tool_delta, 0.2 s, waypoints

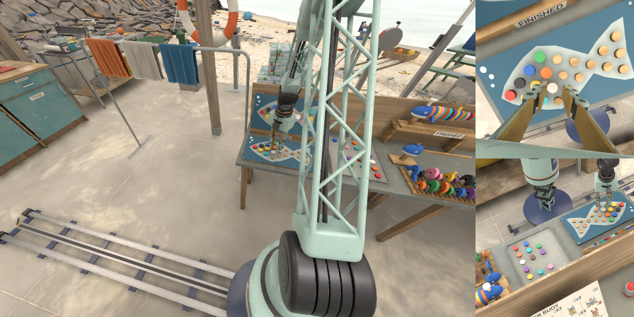R 236 702 751, 0 100 0, 73 0 -69, 39. Base. Camera 772, 0 73 68, 100 0 0

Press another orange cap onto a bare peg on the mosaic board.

R521535483500500500506 B500500500
